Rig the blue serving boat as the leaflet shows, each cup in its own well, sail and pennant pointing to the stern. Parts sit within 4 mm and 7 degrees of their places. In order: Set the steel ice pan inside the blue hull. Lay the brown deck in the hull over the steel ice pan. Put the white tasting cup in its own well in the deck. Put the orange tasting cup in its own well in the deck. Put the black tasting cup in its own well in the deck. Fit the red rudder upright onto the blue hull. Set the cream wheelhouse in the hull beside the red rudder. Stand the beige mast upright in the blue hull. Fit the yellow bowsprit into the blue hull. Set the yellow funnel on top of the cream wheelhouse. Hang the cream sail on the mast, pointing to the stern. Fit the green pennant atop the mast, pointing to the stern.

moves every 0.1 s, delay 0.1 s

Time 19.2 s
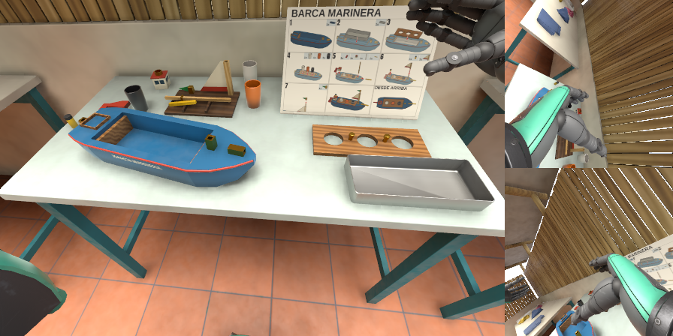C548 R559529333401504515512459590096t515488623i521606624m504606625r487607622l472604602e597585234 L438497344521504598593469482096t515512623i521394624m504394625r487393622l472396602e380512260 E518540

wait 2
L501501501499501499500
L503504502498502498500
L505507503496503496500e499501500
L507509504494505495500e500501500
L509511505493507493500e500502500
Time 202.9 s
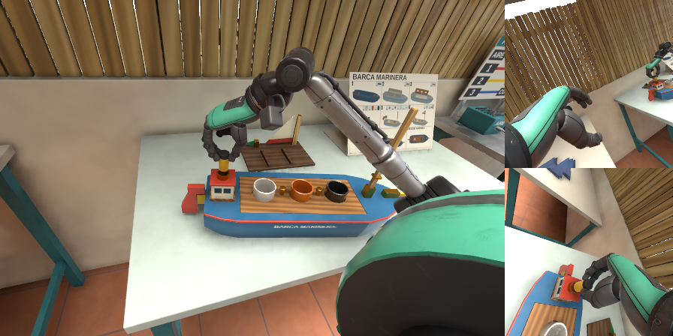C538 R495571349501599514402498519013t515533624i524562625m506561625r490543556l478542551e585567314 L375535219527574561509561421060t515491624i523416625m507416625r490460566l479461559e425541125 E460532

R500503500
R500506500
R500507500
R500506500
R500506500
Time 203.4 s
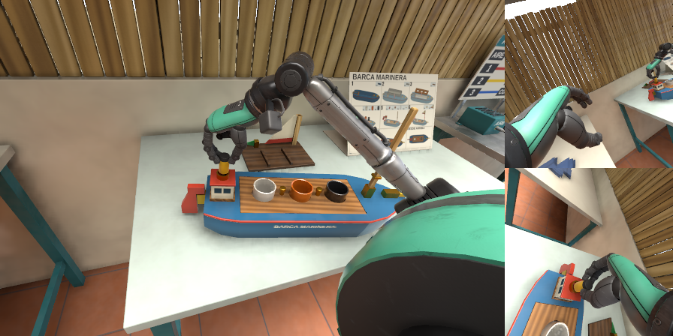C538 R495573349501599514402498519013t515532624i524561625m506560626r490543556l478542551e586567313 L375535219527574561509561421060t515491624i523416625m507416625r490460566l479461559e425541125 E460532

R500507500
R500507500
R500507500
hold
hold
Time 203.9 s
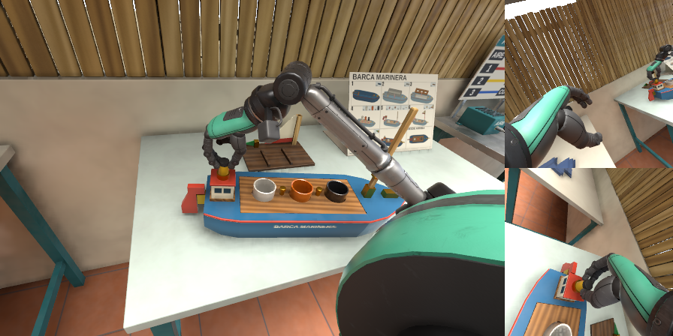C538 R495577349500599514402498519013t515532624i524561625m506560626r490543556l478542551e586569311 L375535219527574561509561421060t515491624i523416625m507416625r490460566l479461559e425541125 E460532

Rt502522492i498489496m500489495
Rt502524490i498487495m500488494
Rt503527489i498486495m499487494
hold
Ri497486495
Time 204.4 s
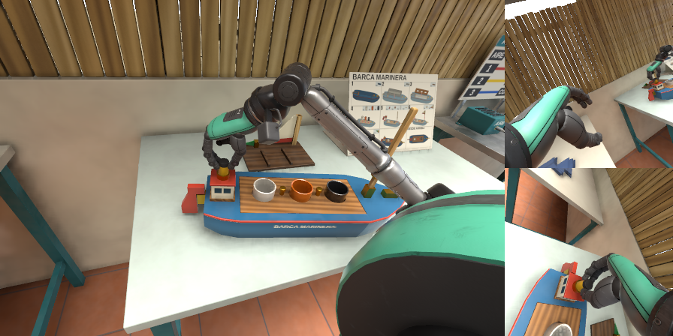C538 R495577349501599515402498519013t515533624i524561625m506560625r490543556l478542551e586569312 L375535219527574561509561421060t515491624i523416625m507416625r490460566l479461559e425541125 E460532

hold
Rt502520493i497489496m500490495
Rt501507498i500496499m500496499
Rt500499500i501500500m500501500
Rt500499500i501501500m500501500
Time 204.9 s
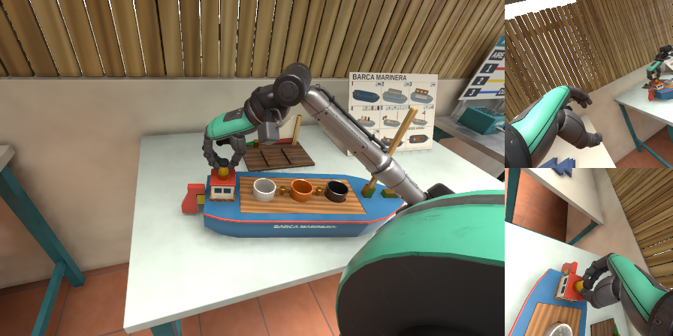C538 R495577349501599515402498519013t515533624i524562625m505561625r490543556l478542551e586569312 L375535219527574561509561421060t515491624i523416625m507416625r490460566l479461559e425541125 E460532

Rt500499500i500502500m500502500
Rt500498500i500502500m500502500
Rt500494500i500506500m500506500r500499501l500499501
Rt500490500i499509500m501509500r500500503
Rt500493500i499507500r500499504l501498505
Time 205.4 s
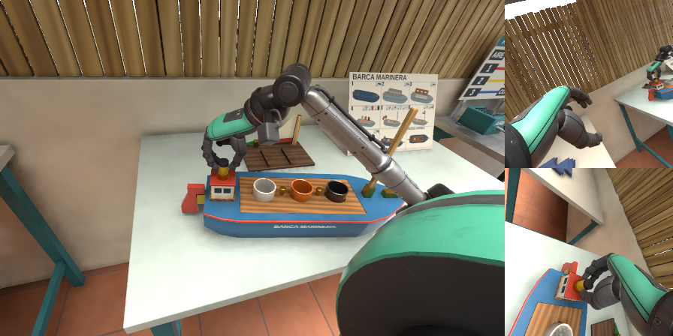C538 R495577349501599514402498519021t515529624i525565625m505564626r490543556l478542551e586569311 L375535219527574561509561421060t515491624i523416625m507416625r490460566l479461559e425541125 E460532

Ri499503500r500497504l500499504
Rr500498506l500499503
Rl501498503
Rl501499503
Rr500500502
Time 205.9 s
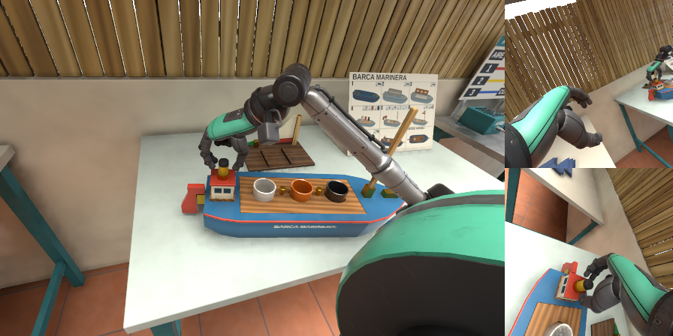C538 R495577349501599514402498519035t515522624i524572625m506572626r490540564l478539556e586569311 L375535219527574561509561421060t515491624i523416625m507416625r490460566l479461559e425541125 E460532

R500499499r500500502
R500493499l500500501
R500486499l500500501
R500480499
R500478498
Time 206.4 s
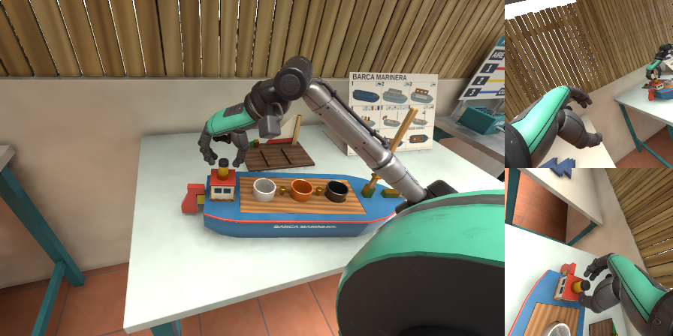C538 R495573349501599515402498519035t515522624i524572625m506572626r490540566l478539559e586568312 L375535219527574561509561421060t515491624i523416625m507416625r490460566l479461559e425541125 E460532

R500480499
R501485499
hold
hold
R500500500
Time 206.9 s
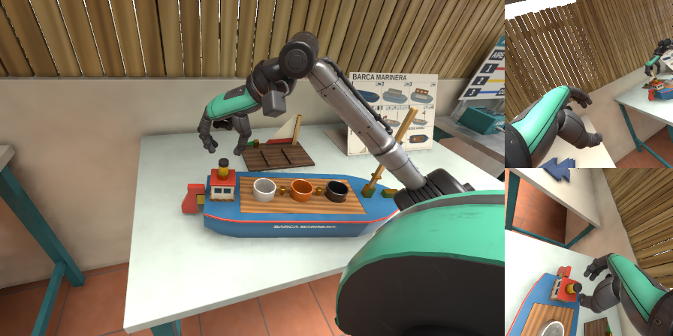C538 R495566348501599514402498519035t515522624i524572625m506572626r490540566l478539559e584564315 L375535219527574561509561421060t515491624i523416625m507416625r490460566l479461559e425541125 E460532

hold
R500499500
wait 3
R509493500499498503500
R518484500498495507500
R529476499497492511500
R535472499496490513500e500522486
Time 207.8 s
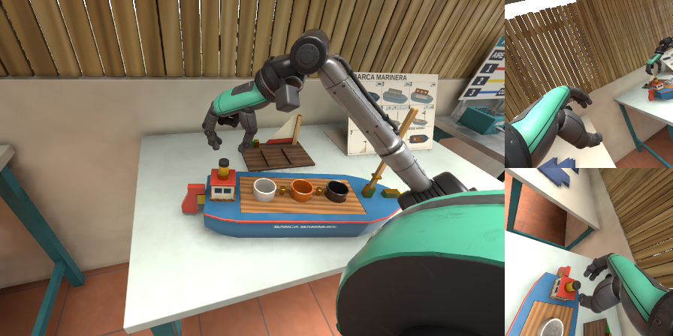C538 R498563348496599513402493516035t515522624i524572625m506572626r490540566l478539559e586565313 L375535219527574561509561421060t515491624i523416625m507416625r490460566l479461559e425541125 E460532

R538470499496489514500e495521490
R538469499496489514500e494515495
R538469499496489513500e494508499
R539468500496489513500e501499500
R538469500496489513500e507492500
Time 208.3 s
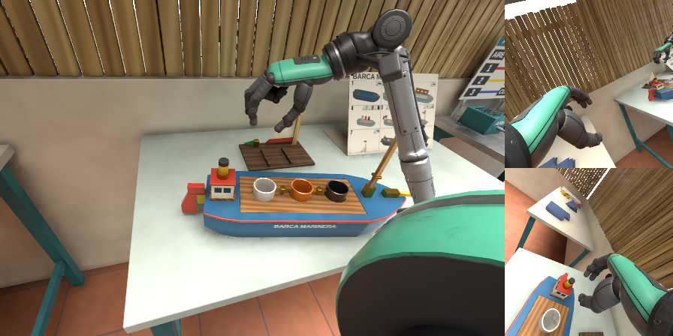C538 R516547347469595504405469499035t515522624i524572625m506572626r490540566l478539559e585574309 L375535218527574561509561421060t515491624i523416625m507416625r490460566l479461559e425541125 E460532

R536472499496489513500e511488499
R528477499497491510500e512488499
R520483500498494507500e508490500
R510491500
R503496500499499501500
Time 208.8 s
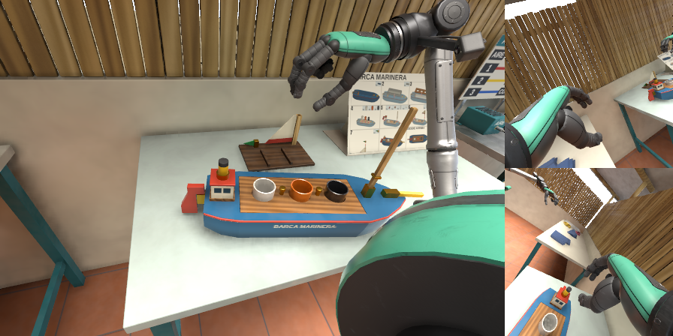C538 R532534346450586493415450486035t515522624i524572625m506572626r490540566l478539559e589570308 L375535219527574561509561421060t515491624i523416625m507416625r490460566l479461559e425541125 E460532

R500500500
hold
R500498500
R500491500
R500484500
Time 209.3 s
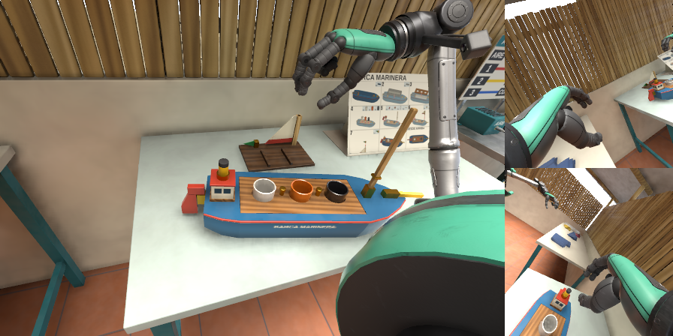C538 R532533346450586492415450486035t515522624i524572625m506572626r490540566l478539559e589570309 L375535219527574561509561421060t515491624i523416625m507416625r490460566l479461559e425541125 E460532

R500482499
R500484499
R500490500
hold
hold
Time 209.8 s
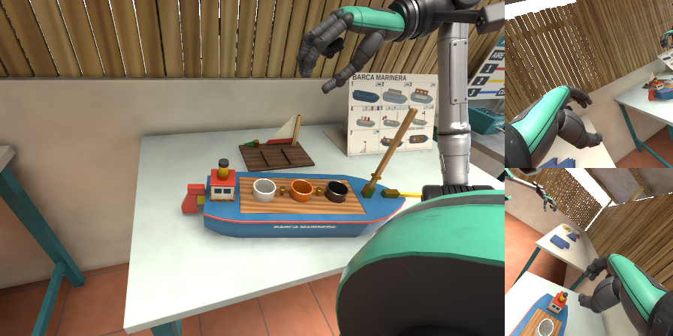C538 R532526346450587492415450486035t515522624i524572625m506572626r490540566l478539559e591564311 L375535219527574561509561421060t515491624i523416625m507416625r490460566l479461559e425541125 E460532

hold
B501499497
B502496489
B503492478
B505488466
B507483454
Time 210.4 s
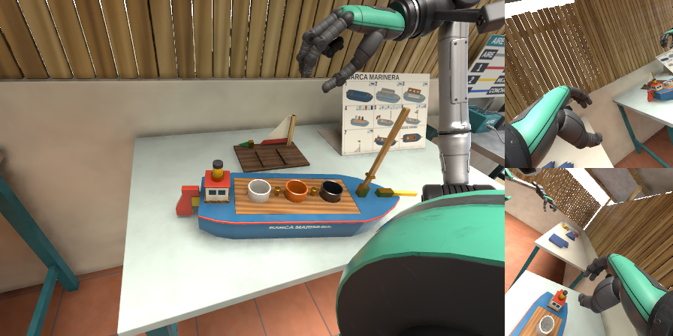C538 R532526346451587492415450486035t515522624i524572625m506572626r490540566l478539559e591564311 L375535219527574561510561422060t515491624i523416625m507416625r490460566l479461559e426541126 E460532

B509479444
B509476436
B510473428
B511471423
B512470419
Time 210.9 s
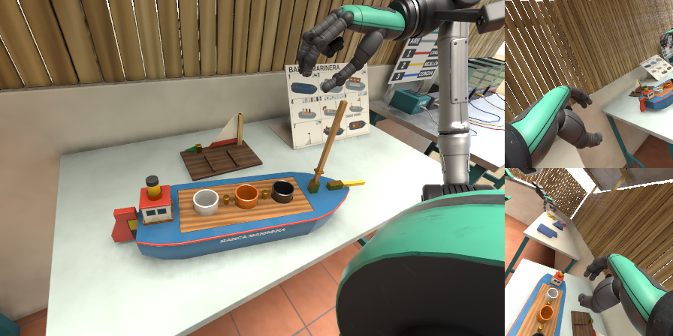C538 R532526346451587492415450486035t515522624i524572625m506572626r490540566l478539559e591564311 L375535219527574561509561421060t515491624i523416625m507416625r490460566l479461559e426541125 E460532

B511469418
B511469418
B511471421
B511472425
B510474432
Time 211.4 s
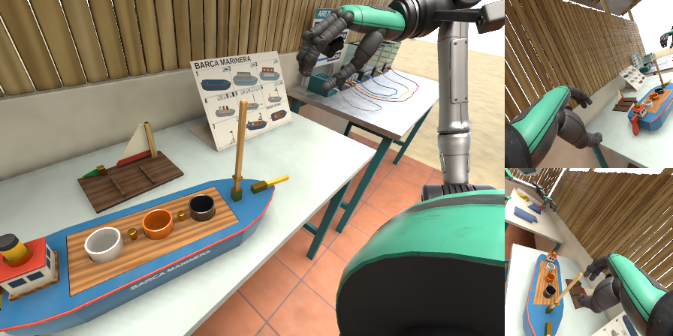C538 R532526346450586492415450486035t515522624i524572625m506572626r490540566l478539559e590564311 L375535219527575561509561421060t515491624i523416625m507416625r490460566l479461559e425541125 E460532

B509477440
B507481449
B506485459
B504490471
B503494483
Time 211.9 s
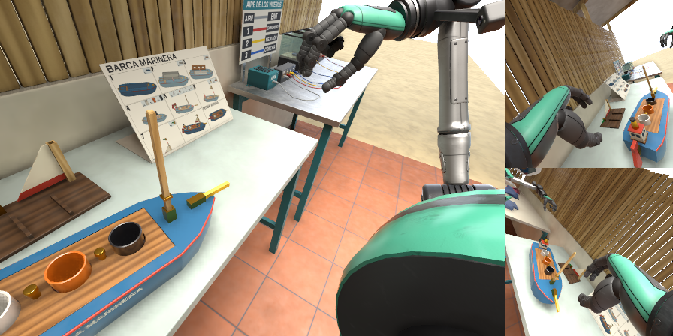C538 R532526346450586492415449486035t515522624i524572625m506572626r490540566l478539559e591564310 L375535219527575561509561421060t515491624i523416625m507416625r490460566l479461559e424541126 E460532

hold
hold
hold
hold
hold
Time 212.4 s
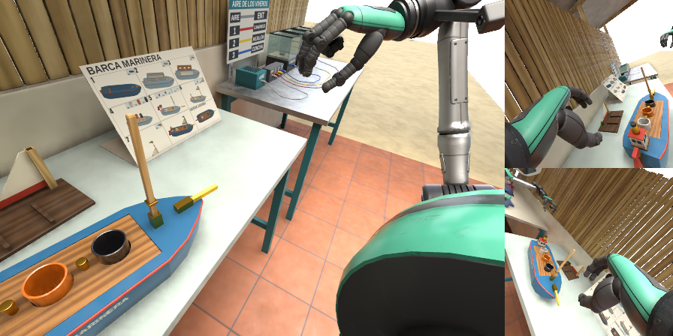C538 R532526346450586492415450486035t515522624i524572625m506572626r490540566l478539559e591564311 L375535219527574561509561421060t515491624i523416625m507416625r490460566l479461559e425541125 E460532

hold
hold
hold
E506500
E527503
E560507
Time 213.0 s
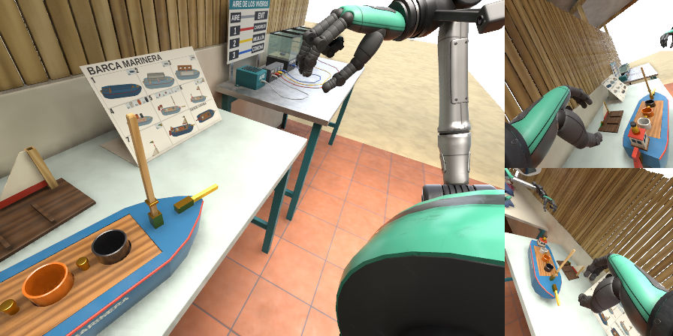C538 R533526346450586492415450487035t515522624i524572625m506572626r490540566l478539559e591564310 L375535220528574561509561421060t515491624i523416625m507416625r490460566l479461559e424541126 E461532

E594511
E620514
E632515
E627515
E606512
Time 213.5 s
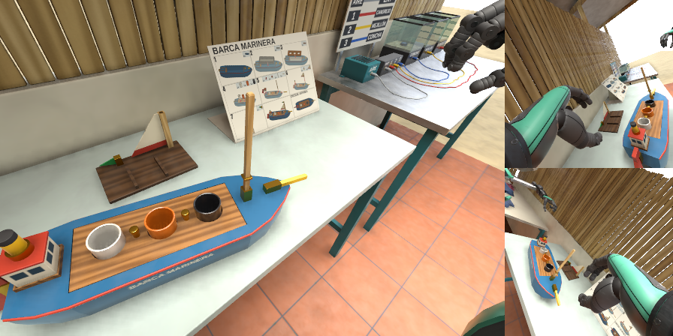C543 R581524321452586515417450525035t515522624i524572625m506572626r490540566l478539559e619562263 L384533276551574543474561425060t515491624i523416625m507416625r490460566l479461559e388540170 E486535

E571508
hold
hold
hold
hold
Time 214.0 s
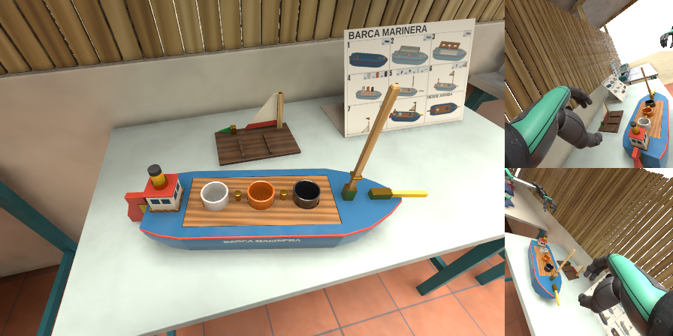C546 R610523286461586531433450554035t515522624i524572625m506572626r490540566l478539559e624561218 L411532316563574521448561440060t515491624i523416625m507416625r490460566l479461559e375539216 E508537

hold
hold
R502502510499502501500 L507503506498498501500t500499500i500501500m500501500
R504504522497504503500 L516507514496496502500t500493500i500506500m500505500
R506506535495506505500 L526511523493495502500t500489500i500510500
R508508544494508506500 L533514529491493503500t500495500i500505500m500505500
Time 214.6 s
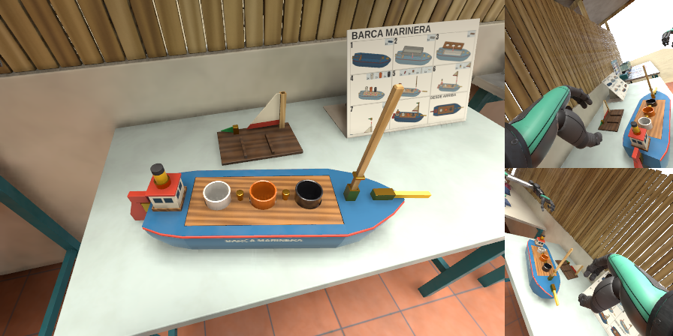C546 R612524291459586530436450558035t515522624i524572625m506572626r490540566l478539559e625558218 L415535320561576520449558436054t515488624i523419625m507418625r490460566l479461559e374537220 E509537

R508509550494509507500 L538516532490492503500t500496500i500505500m500505500
R508509552494510507500e507472504 L540517534491491504500t500501500i500501500m500501500
R509509549495510506500e506472508 L540517534491491503500t500493499i500505499m500503499r500500499l500500499
R509508544496510506500e502484516 L540517535491490502500t500499500i500501500m500502500r500500501l500499500
R507506535497508505500e499496521 L541517535491490501500t500496500i500503500m500503500r500500499
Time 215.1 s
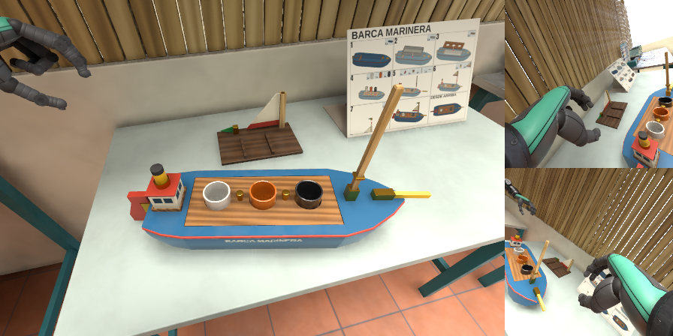C546 R615528313454585527450451572035t515522624i524572625m506572626r490540566l478539559e628547220 L432543335555582514455544422043t515482624i523425625m507423625r490460566l479461559e373532232 E509537

R505504526498505503500 L541517535492491500500t501489498i500506499m499507499r500500498l500500498
R502502514499503501500 L540518534494491498500t500501500i500499500m500501500r500500501l500501500
L539518534495490497500t500503500r500500501
L539518533495490495500
R500499499 L539517534495491494500
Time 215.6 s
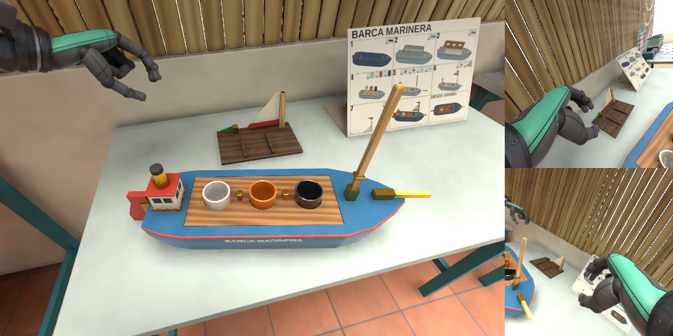C546 R618530324452584527459452577035t515522624i524572625m506572626r490540566l478539559e627546228 L453552352554584511468532411036t515478624i523427625m506427625r490460566l478461559e376533254 E509537

L539519534496491493500
L539519535496491492500
L538519534495491490500e524506537
L538519534495491489500
L538519534494492488500
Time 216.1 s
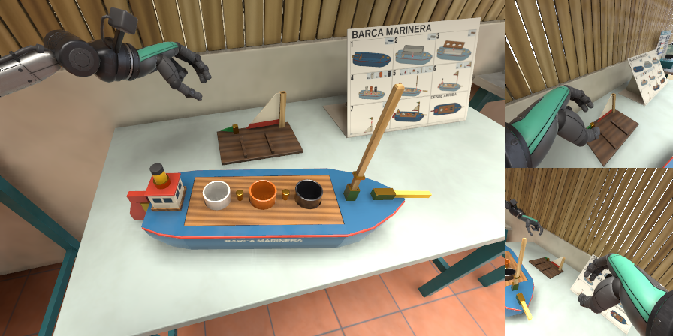C546 R618530324452584527459451577035t515522624i524572625m506572626r490540566l478539559e627546228 L473562370563577512486526404039t515481624i523426625m507426625r490460566l478462559e387537275 E509537

L538520534493492488500
L538520535493492487500
L538520535493492486500
L538520535492492486500
L537519534492492486500e546514524
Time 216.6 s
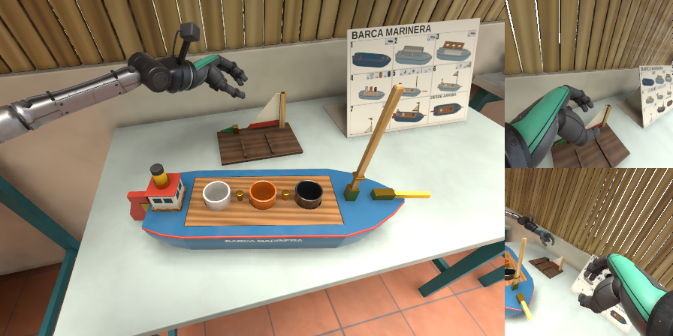C546 R618530324452584527459451577035t515522624i524572625m506572626r490540566l478539559e627546228 L494572388577563512503515401040t515481624i523426625m507426625r490460566l478462559e404544292 E509537

L535518532492493486500e546512520
L531516529493493488500
L523513523495494491500
L515508517497496494500
L506505509498497497500
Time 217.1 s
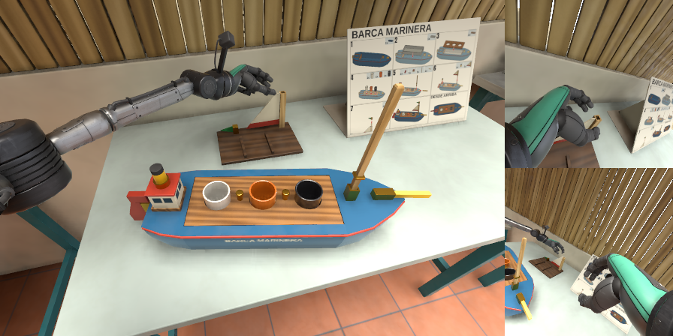C546 R618530324452584527459451577035t515522624i524572625m506572626r490540566l478539559e627546228 L511580402587547514516500401040t515481624i523426625m507426625r490460566l478462559e426551301 E509537

L502501504
hold
hold
hold
hold
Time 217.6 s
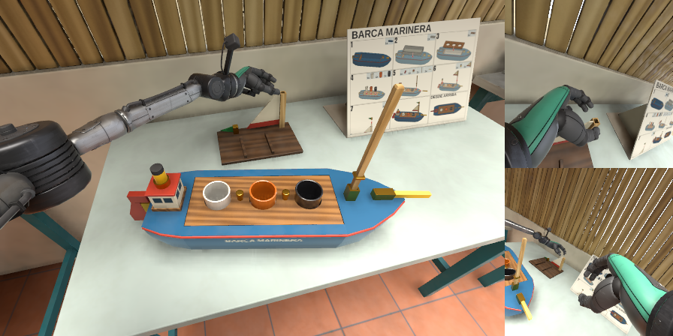C546 R618530324452584527459451577035t515522624i524572625m506572626r490540566l478539559e627546228 L514581405588545515518498402040t515481624i523426625m507426625r490460566l478462559e431552302 E509537

hold
R501499499
hold
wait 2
L504507500501500499500
L509515501501499499500
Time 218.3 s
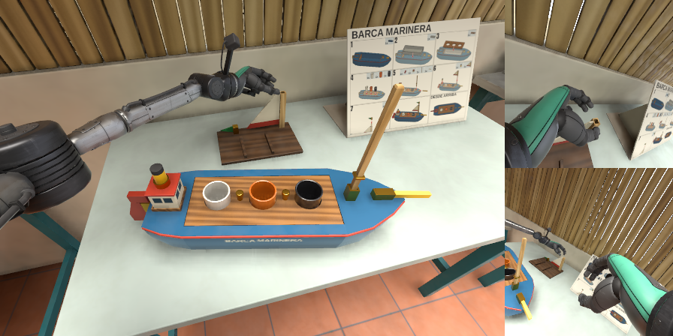C546 R618530324452584527459451577035t515522624i524572625m506572626r490540566l478539559e627546228 L513581405588545516518498402040t515481624i523426625m507426625r490460566l478462559e431552302 E509537

L512519501
L511517502500499499500
L509515502
L507513501
L504508501
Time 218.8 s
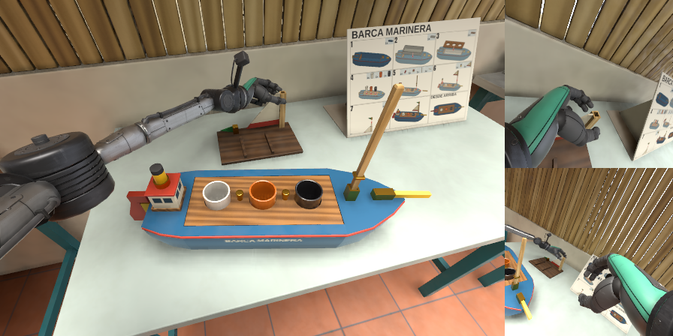C546 R618530324452584527459451577035t515522624i524572625m506572626r490540566l478539559e627546228 L519590405589543517519499402040t515481624i523426625m507426625r490460566l478462559e437556302 E509537

L502503501
hold
hold
Lt500497500i500502500m500502500
Lt500492500i500508500m500508500
Lt500488500i500512500m500512500
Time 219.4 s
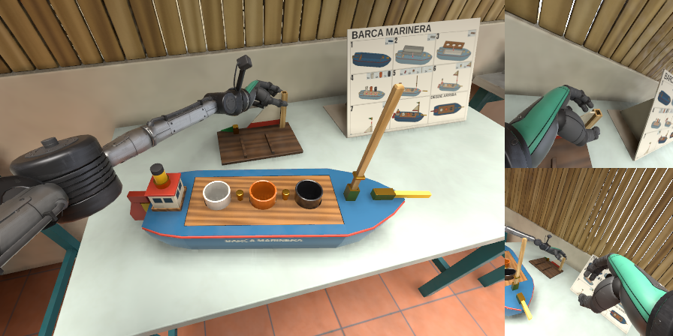C546 R618530324452584527459451577035t515522624i524572625m506572626r490540566l478539559e627546228 L520591406589543517520499402037t515479624i523427625m507427625r490460566l478462559e440557302 E509537

Lt500489500i500512500m500512500
Lt500492500i500505500m500505500
Lt500498500i500504500m500504500
Lt500499499m500503499
Lt501489496i499508498m499508497r500500498l501499499
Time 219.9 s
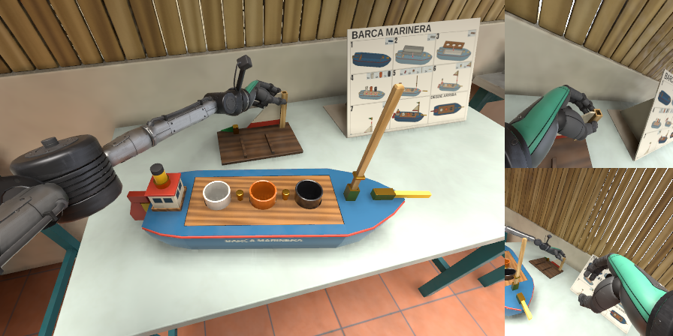C546 R618530324452584527459451577035t515522624i524572625m506572626r490540566l478539559e627546228 L520591406588543517520499402015t515469624i524438626m507439626r490460566l478462559e440557302 E509537

L500499499t502478492i498511496m499511495r500500497l501499497
L500492500t502478492
L500484500t502481494r500500497l501500497
L500478500t501486496i499507498m500508497r500500497l500500498
L500477500t501487496m500507497l500500498e493485503
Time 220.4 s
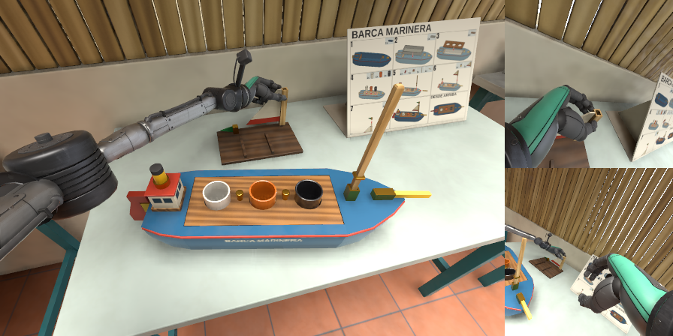C546 R618530324452584527459451577035t515522624i524572625m506572626r490540566l478539559e627546228 L520587406588543517520499402012t515467624i523440625m506440625r490460562l479461556e439556302 E509537

L500476500t501488496i499506498r500500497l500500498
L499476500t501489497m499506498l500499498
L500480499t501490497i500505498r500499497l500499498
L500484500m499505498l500499498
L500491500
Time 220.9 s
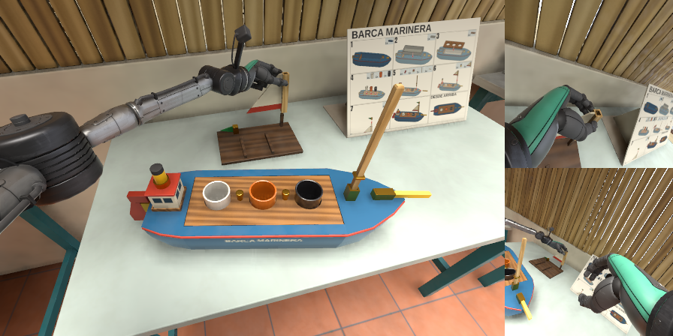C546 R618530324452584527459451577035t515522624i524572625m506572626r490540566l478539559e627546228 L520576406589543517520499402012t515468624i524440625m506440625r490459558l479460553e435549304 E509537

Lt501491498r500499499l500499499
Ll500499499
hold
Lt501490497r499499499
hold
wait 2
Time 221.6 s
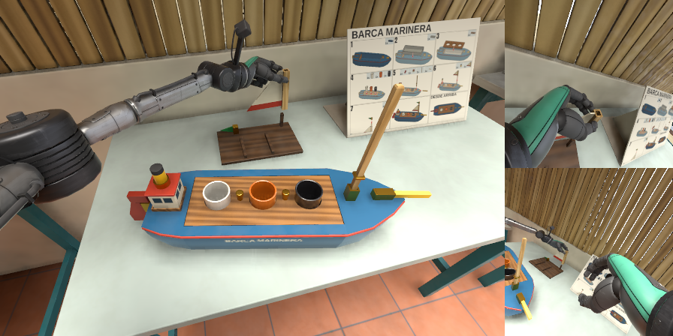C546 R618530324452584527459451577035t515522624i524572625m506572626r490540566l478539559e627546228 L520575406589543517520499402013t515468624i524440625m506440625r490458556l478458551e435549304 E509537

hold
L500499499
hold
hold
hold
L503492493
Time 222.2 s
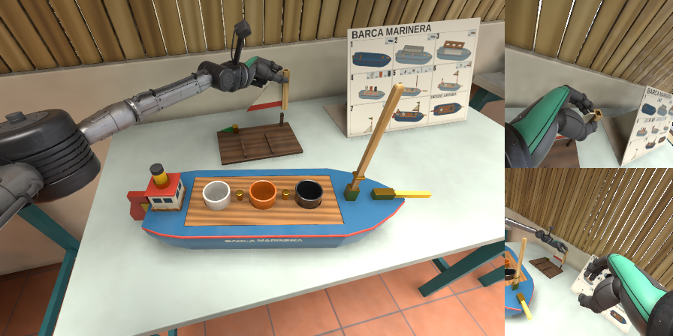C546 R618530324452584527459451577035t515522624i524572625m506572626r490540566l478539559e627546228 L520575406588543517520499402013t515468624i524440625m506440625r490458556l478458551e435549304 E509537

L505484486500501500500
L507473477500502501500
L508467471500502501500t501489497r500499500
L510462466500502500500t501487496i499506498m500506497
L511461464500503500500t502486496m500507497e481487496
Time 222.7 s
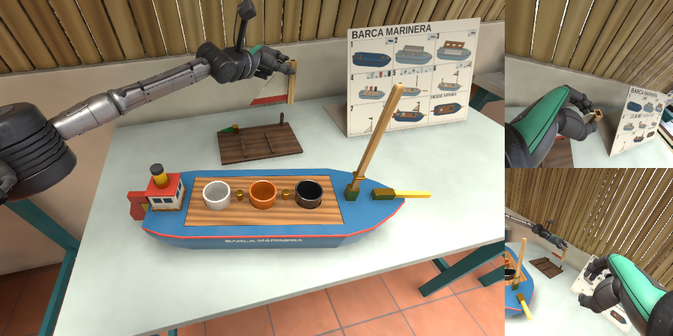C546 R618530324452583527459451577035t515522624i524572625m506572626r490540566l478539559e627546228 L523564396588544516518499402012t515468624i524440625m506440625r490457556l478458551e428546303 E509537

L512460463499503501500t502485495i498507498
L512460462499504501500
L512462461
L512463461499504500500
L513463460500504501500
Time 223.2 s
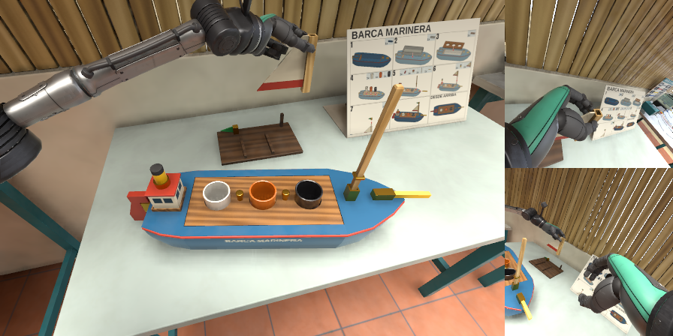C546 R618530324452583527459451577035t515522624i524572625m506572626r490540566l478539559e627546228 L529544377589544512514498401012t516467624i523440625m507440625r490457556l478458551e421540301 E509537

L513465459499504501500e496482499
L513465458499503501500t501487496e499481500
L513466458499504501500e500482500
L513467457e501484500
L513468457500504500500e505484501
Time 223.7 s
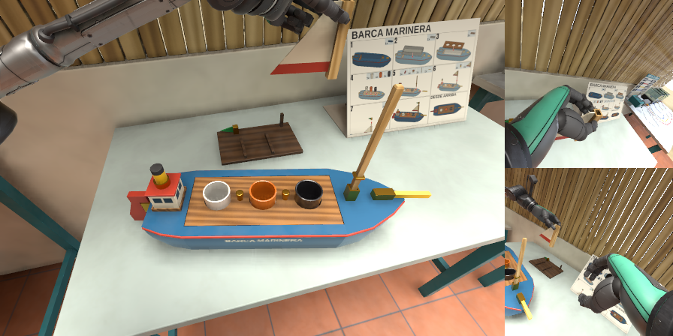C546 R618530324452584527459451577035t515522624i524572625m506572626r490540566l478539559e627546228 L535526356589546506509497400012t516467624i523440625m507440625r490457556l478458551e419532301 E509537

L514470456500504500500e507483501
L514472456499504501500e508482501
L514472454499504501500t500489497i499506498m499506498e510481501
L514475455499504501500t500491497i500505498m499505498e511482501
L512483461
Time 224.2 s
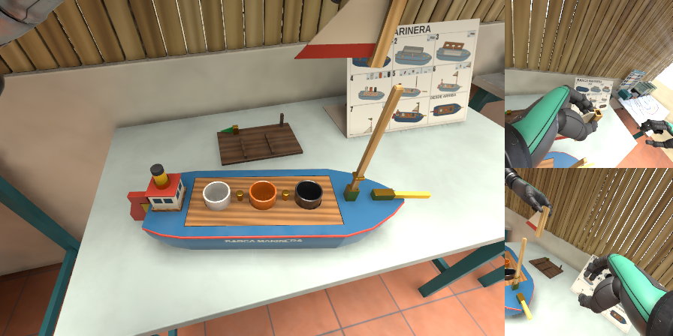C546 R618530324452584527459451577035t515522624i524572625m506572626r490540566l478539559e627546228 L542511333589546501503497400012t515468624i523440625m506440625r490457556l478458551e422523301 E509537

L509491470500502500500
L505503483500502500500t500489497
L502510493i499505499m500506498
R499500500 L500509499t501488496i499506498m500506497
hold
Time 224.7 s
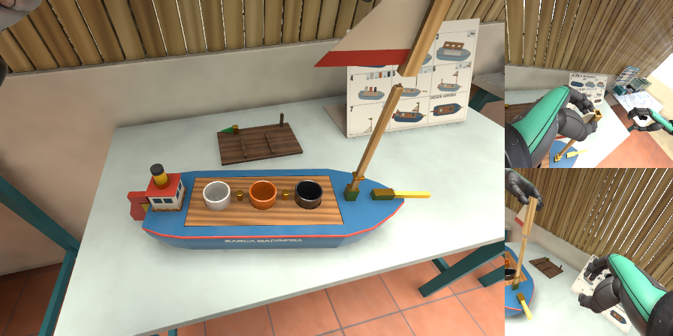C546 R618530324452584527459451577035t515522624i524572625m506572626r490540566l478539559e627546228 L546510322589546499500497400012t515468624i524440625m506440625r490457556l478458551e425520302 E509537

Li499506498
L500500500t501488497
hold
Lt501487496
hold
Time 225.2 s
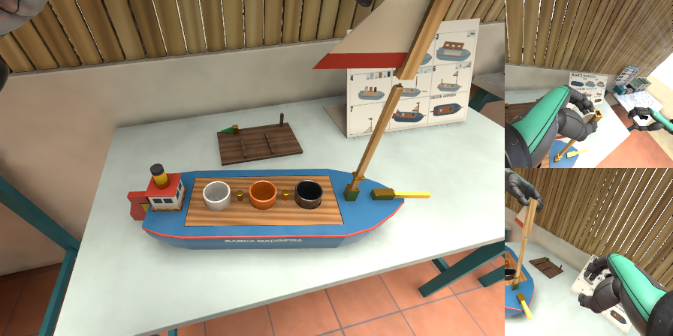C546 R618530324452584527459451577035t515522624i524572625m506572626r490540566l478539559e627546228 L546510323589546498500496400012t515468624i524441625m506440625r490457556l478458551e425521302 E509537

hold
L500502499t501489497
L499505499
L499506500500500499500
L499506500
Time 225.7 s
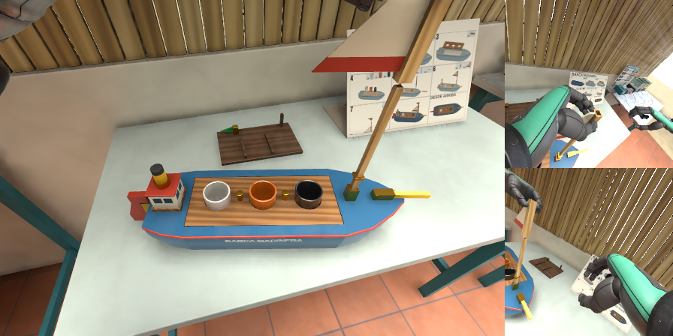C546 R618531324452584527459451577035t515522624i524572625m506572626r490540566l478539559e627546228 L545512322589546498500496400012t515468624i524440625m506440625r490457556l478458551e425521302 E509537

L500506500
L500506500
L500505500
L500505500
L500505500
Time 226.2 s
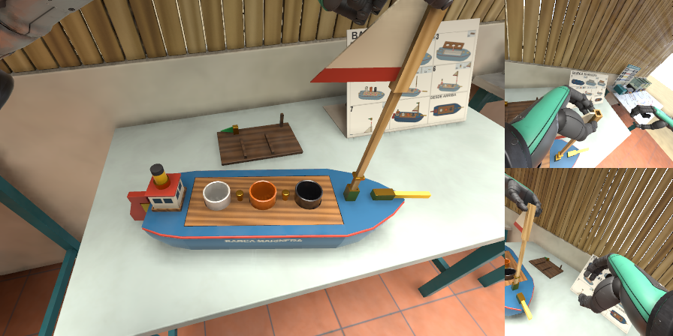C546 R618530324452584527459451577035t515522624i524572625m506572626r490540566l478539559e627546228 L545515323589546498500496400012t515468624i524440625m506440625r490457556l478458551e424523302 E509537

L500505500
L500504499
hold
L499500500
hold
hold
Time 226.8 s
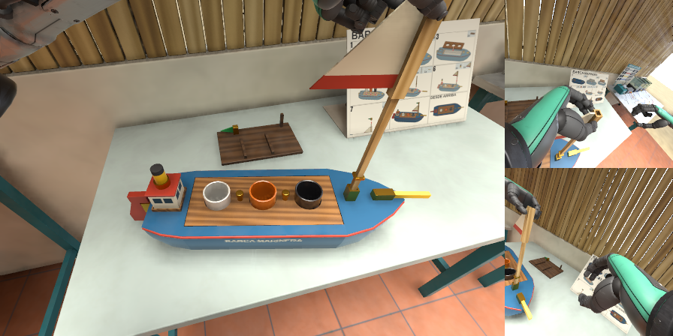C546 R618530324452584527459451577035t515522624i524572625m506572626r490540566l478539559e627546228 L545517322589546498500496400012t515468624i524440625m506440625r490457556l478458551e424525302 E509537

hold
L500509499e497500499
L500518499
L500526500
L500528500
L500530500
